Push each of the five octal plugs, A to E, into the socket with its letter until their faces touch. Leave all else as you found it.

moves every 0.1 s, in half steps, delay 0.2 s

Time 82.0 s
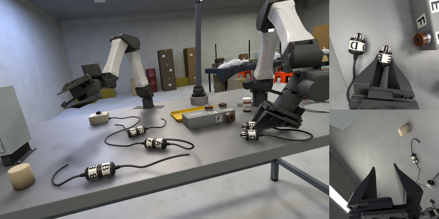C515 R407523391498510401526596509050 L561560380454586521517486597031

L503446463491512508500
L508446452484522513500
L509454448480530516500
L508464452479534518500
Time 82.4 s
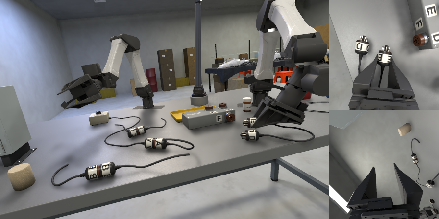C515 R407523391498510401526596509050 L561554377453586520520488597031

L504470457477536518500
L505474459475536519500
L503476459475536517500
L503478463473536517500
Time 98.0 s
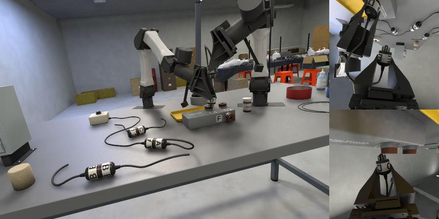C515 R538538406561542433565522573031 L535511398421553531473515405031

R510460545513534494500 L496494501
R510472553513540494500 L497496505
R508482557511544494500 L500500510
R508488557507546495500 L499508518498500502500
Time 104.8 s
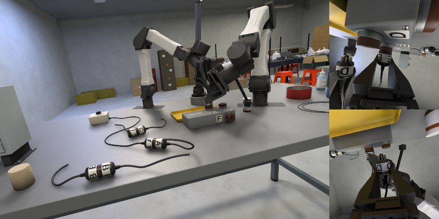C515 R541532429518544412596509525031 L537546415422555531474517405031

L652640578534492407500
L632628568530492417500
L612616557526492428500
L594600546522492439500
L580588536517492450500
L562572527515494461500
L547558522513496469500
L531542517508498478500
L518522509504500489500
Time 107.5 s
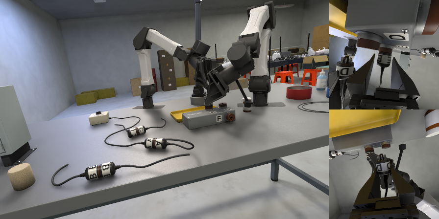C515 R541532429518545412596509525031 L536544415421552533471516406047

L545460468500500502500
R502498500 L550456461500500500500
R503494495500500498500 L549454455
R506490487497504496500 L544456449502500502500
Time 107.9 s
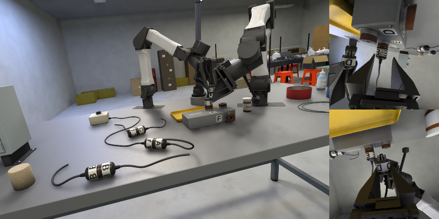C515 R541532429518545412596509525031 L542539411421552533471516405047

R512488477497510496500 L537456445505500505500
R517486460497520496500 L530460440
R521486445495526497500 L522464439503498508500
R525494435494532499500 L514474453
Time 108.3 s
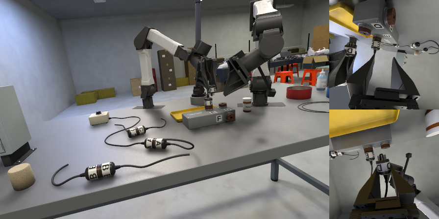C515 R542532427516545412597509522031 L549532402420551533472517406047

R524506433494532499500 L507484470
R522514441494526499500
R515518459496518499500
R506514477
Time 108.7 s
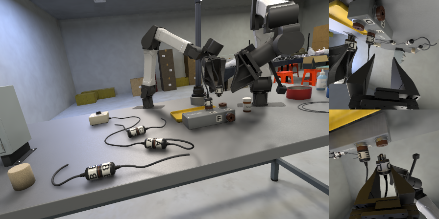C515 R547532417501543410599509505031 L551528395419549533472518406047

R502510487
hold
hold
hold
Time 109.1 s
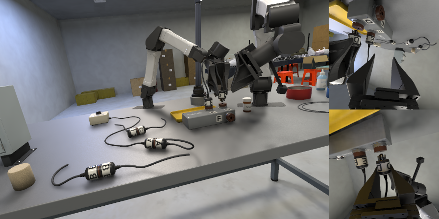C515 R548536414497542410600509501031 L551528395419549533472517406047

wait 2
R499494492497504496500
R500494490
R500496488495506497500
R498498490
R497502492498506498500
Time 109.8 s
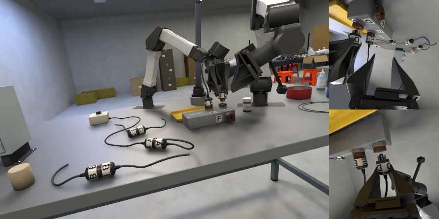C515 R548536414496542409600509500031 L551528395419549533472517406047

R497508494
R498512500500502500500
R501510504500500502500
R500508498
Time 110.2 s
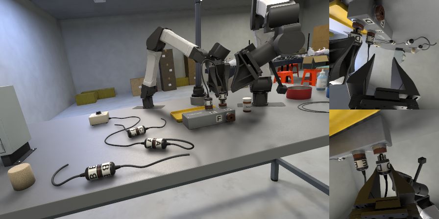C515 R548537414495542409600508498031 L551528395419549533472517406047

R501508494502500502500
R499508494
R496508499
R494508501
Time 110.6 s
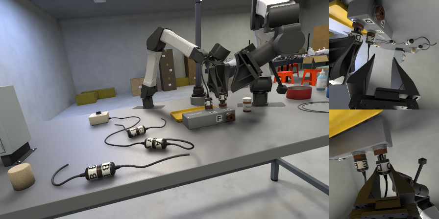C515 R548537413495542409600509498031 L551528395419549533472517406047

R493510505502500502500
R496512509
R495518507505500505500
R495522507505502507500
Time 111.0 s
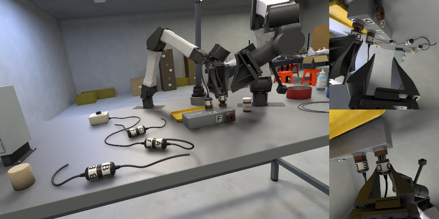C515 R548538414495542409600508499031 L551528395419549533472517406047

R493528507508504511500
R490534510510496510500
R486540511512488512500
R487548519514488512500
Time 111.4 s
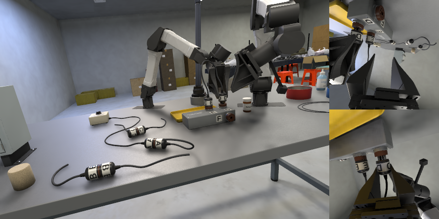C515 R548538413493542410600509497031 L551528395419549533472517406047

R487552521515494514500
R487546519515498514500
R486542513512500512500
R486540513
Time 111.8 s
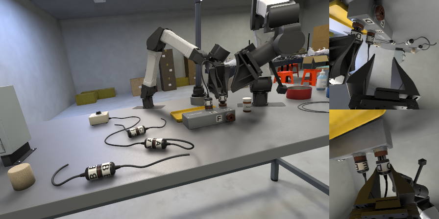C515 R548538414495542409600509499031 L551528395419549533472517406047

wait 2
R479582528524492522500
R467618543534488532500
R455642557546488539500
R439662568555488545500
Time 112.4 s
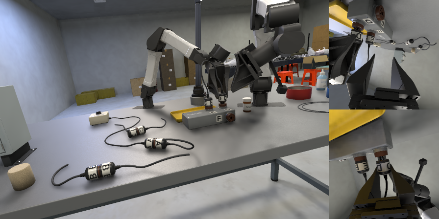C515 R548539414495542410600509499031 L551528395419549533472517406047

R428684586563486548500
R416702600568482551500
R405724617572478560500
R393744631578476573500
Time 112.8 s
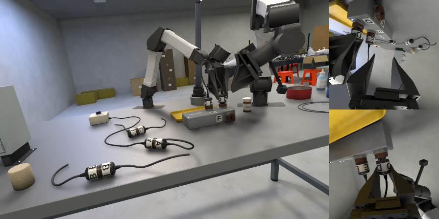C515 R547540414495543410600508498031 L551528395419549533472517406047

R377760642589474588500
R364774650599474598500
R357774656605476599500
R354770658611478596500
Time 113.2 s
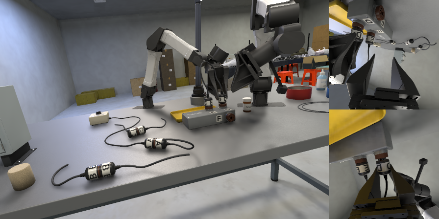C515 R547542415495542409599510499031 L551528395419549533472517406047

R351770665614480591500
R350768671617482585500
R347774676616480581500
R343780681
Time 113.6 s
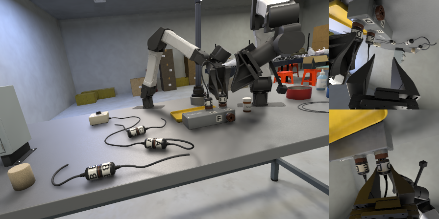C515 R547542414492544411599514499031 L551528395419549533472517406047

R340782685613476587500
R336782686612474594500
R334784686615476595500
R338780682614476593500
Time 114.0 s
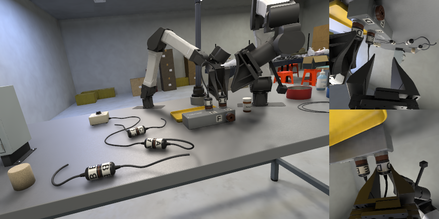C515 R547543415493544411599513499031 L551528395419549533472517406047

R353762665605478587500
R372742647595478576500
R388720626583480568500
R410698610572482560500
R425676591563484554500
R437652568551486546500
R453626555541488537500
R467600541532490529500
R477570529520494521500
R488538514510496512500
R495504497500500502500
R508478486493502495500
R510472486491500494500
R510474488
R505492493496498499500
R500508498500498502500
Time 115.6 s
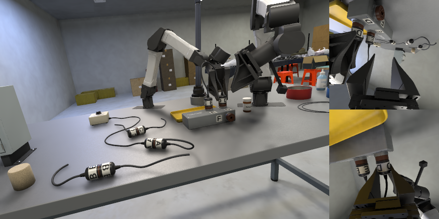C515 R547540413494542409600508497031 L551528395419549533472517406047

R498510500503498504500
R498510498
hold
hold
R498510500503498504512
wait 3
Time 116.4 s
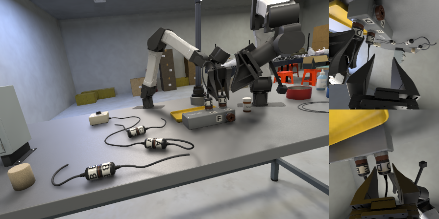C515 R548540413494542409600510498043 L551528395419549533472517406047

R499506504502500500500
R500496510500500498500
R498492521500502498500
R498490535
R500488547
R501484551
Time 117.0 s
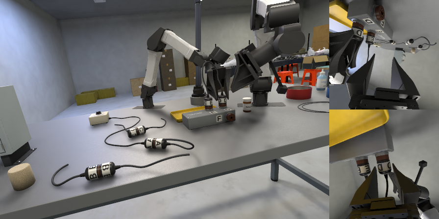C515 R548540416494542409600509498043 L551528395419549533472517406047

R501482551498500498500
R501482549
R478482545500502498511
R436478540506504497500
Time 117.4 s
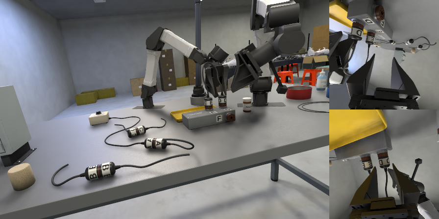C515 R548538424495541409600508498043 L551528395419549533472517406047

R395480529511510492500
R379486518518514485500
R372494501522522478500
R372500490526526475500
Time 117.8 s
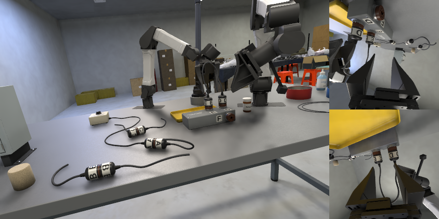C515 R537534429493544411600505495054 L551528395419549533472517406047

R379502485526528473500
R389502479523528471500
R398504474523528471500
R409508470523530471500
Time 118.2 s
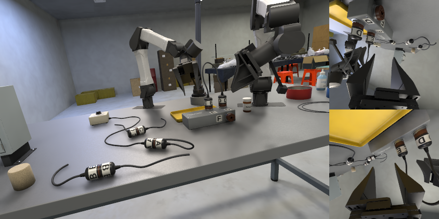C515 R516534427488558420598492479054 L551528395419549533472517406047

R417512468524530473500
R425506467521532472500
R432502461519532470500
R436506459519532470500
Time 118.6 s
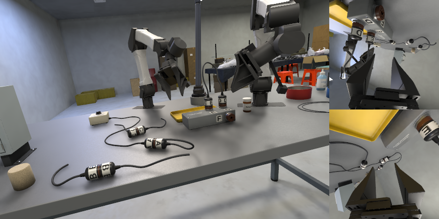C515 R501536422485571431590481460054 L551528395419549533472517406047

R440510458519532472500
R446510457519534472500
R453510454519534472500
R459510451517534472500
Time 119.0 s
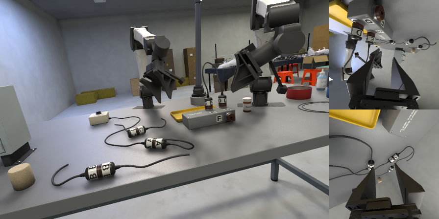C515 R489537414485582444574472439054 L551528395419549533472517406047

R463510450517534472500
R466510449516536475500
R470510448516536475500
R472512446516536475500
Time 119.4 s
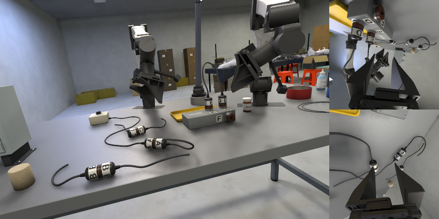C515 R483538406489589456556469423054 L551528395419549533472517406047

R476514447515536473500
R480514447515536473500
R484514446514538475500
R488516445514538475500
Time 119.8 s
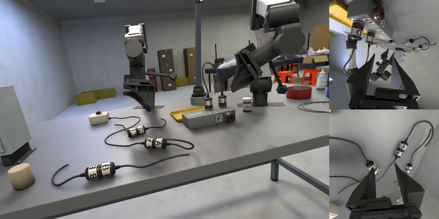C515 R479540397495594466533470411054 L551528395419549533472517406047

R492516445514538475500
R494518444514536475500
R498518443514536475500
R504522442514538475500
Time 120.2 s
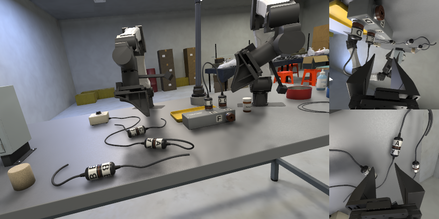C515 R477542387502597474508474404054 L551528395419549533472517406047

R507522446512536477500
R509524450510534478500
R511524457507526482500
R514524465
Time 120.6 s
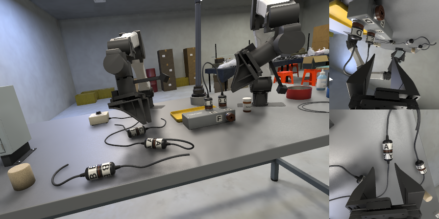C515 R478545379509598480487481403054 L551528395419549533472517406047

R510522476
R503520485
R505516493
R505510495
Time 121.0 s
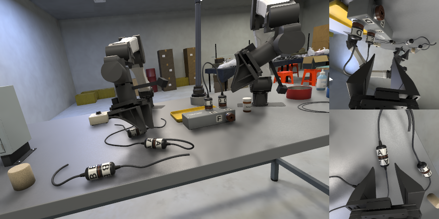C515 R480549374513597481478484404054 L551528395419549533472517406047

R503504495500500498500
hold
hold
hold
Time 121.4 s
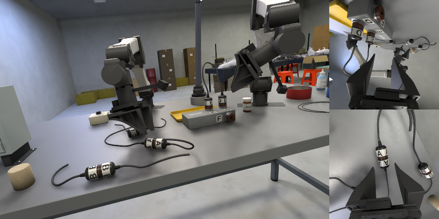C515 R480550373513597481477484404054 L551528395419549533472517406047

R502512498500500500491
R501524496
R503542493502500500500
R505554493
R505554493
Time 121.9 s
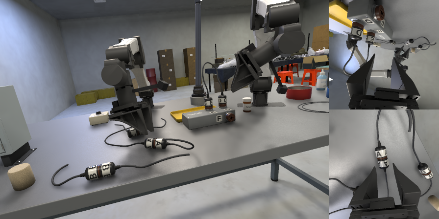C515 R480551373513597480477484404045 L551528395419549533472517406047

R505546495
R505532495
R504520497
R502514502
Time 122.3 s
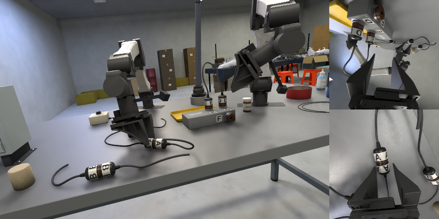C515 R481559371513597481477484404045 L551528395419549533472517406047

hold
hold
hold
hold
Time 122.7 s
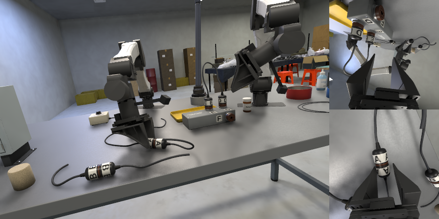C515 R481560371513597481477484404045 L551528395419549533472517406047

R502500500500500500500
R502494500500500498500
R502496502
R505500503502500498460
R505500503502500500460
R503500504500500500460
R498498502500500500490
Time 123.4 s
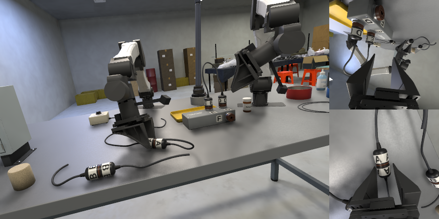C515 R481560371514597481477485404034 L551528395419549533472517406047

R502498502500498500490
R502492500500498500490
R504486501498494500500
R507484503498490498500
R511486506498482498500
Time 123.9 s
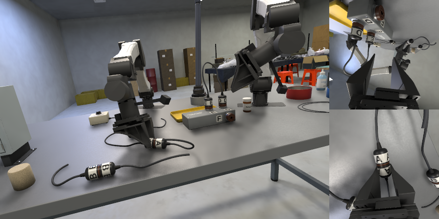C515 R481560372514597482478485404031 L551528395419549533472517406047

R514490510498480498500
R514498508498480498500
R513502506498486498500
hold
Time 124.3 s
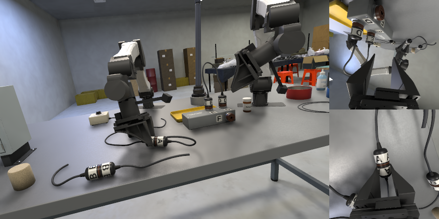C515 R482559374515597483487485402031 L551528395419549533472517406047

R508500499497496496500
R508500499
hold
hold
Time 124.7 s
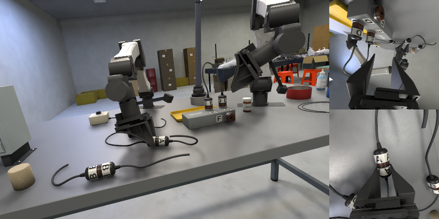C515 R483560374516597484491485402031 L551528395419549533472517406047

hold
R504498497
R501498496496500499515
R505500495
R506504499498498500500
R502502500
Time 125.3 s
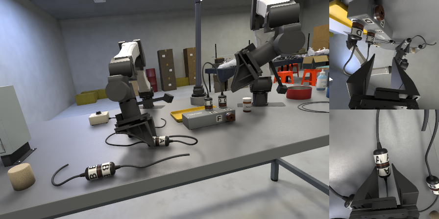C515 R483560374517597482491484402046 L551528395419549533472517406047

R500500502502500500500
R497482505500500500500
R497462507
R493442516
R490428524
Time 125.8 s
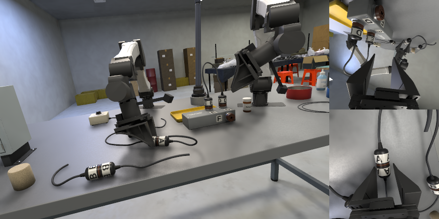C515 R482559375517597483491485402046 L551528395419549533472517406047

R488420533
R488422537
R490438536
R491454530
